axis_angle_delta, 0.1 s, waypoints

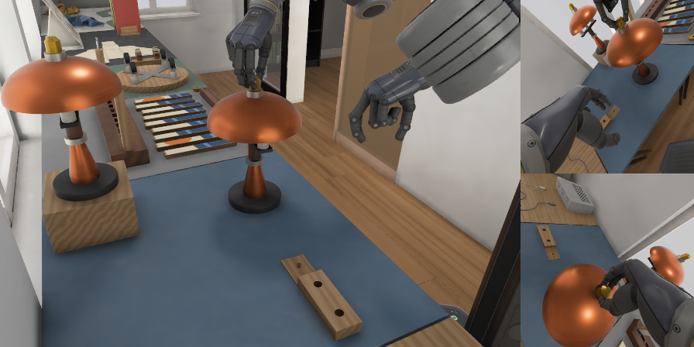R 552 25 1077, 0 -1 -100, 36 93 -1, 17, tips 14 31 124, 24 64 125, 6 63 125, -10 40 60, -21 40 54. L 295 142 1033, 0 0 -100, -98 -20 0, 55, tips 15 -12 124, 24 -82 126, 6 -82 126, -10 -40 66, -22 -39 59. Base. Camera 380 851 1348, 16 -85 -51, -98 -19 0

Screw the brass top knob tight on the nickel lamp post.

right position: 0.1 0.0 0.0; rotation: 0.00 0.01 -1.00 14.4; gripper: 0.3; thumb: 0.3 1.7 -0.6; index: -0.2 -0.8 -0.3; middle: -0.1 -0.9 -0.3; ring: 0.0 0.0 -0.1; little: 0.0 0.0 -0.1
left position: 0.0 0.1 0.0; gripper: 5.6; thumb: 0.0 0.0 0.0; index: 0.0 0.0 0.0; middle: 0.0 0.0 0.0; ring: 0.0 0.1 -0.1; little: 0.0 0.0 0.0
base: 0.0 0.0 0.0
